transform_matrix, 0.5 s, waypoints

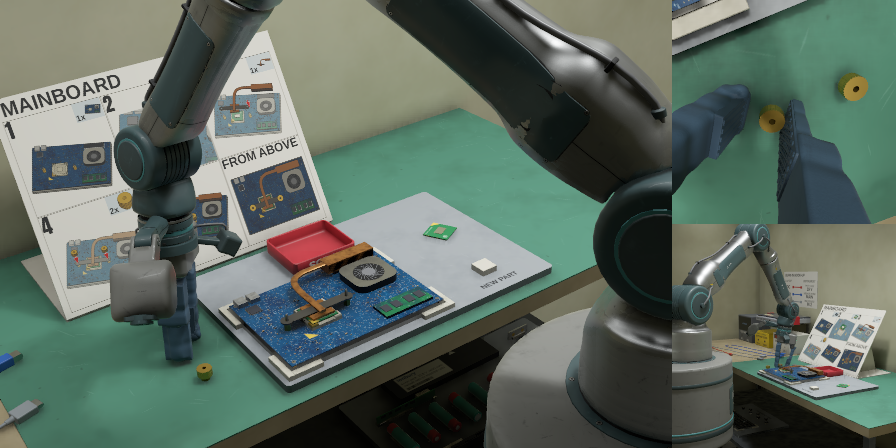R 414 412 14, -16 5 -99, -94 31 16, 27. Camera -555 439 710, 85 -20 -49, -26 -96 -5
matrix: -0.315 -0.936 -0.156 0.414 -0.949 0.310 0.052 0.412 -0.001 0.165 -0.986 0.014; gripper: 0.027

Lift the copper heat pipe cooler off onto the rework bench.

matrix: -0.314 -0.936 -0.156 0.411 -0.949 0.310 0.052 0.413 -0.001 0.165 -0.986 0.015
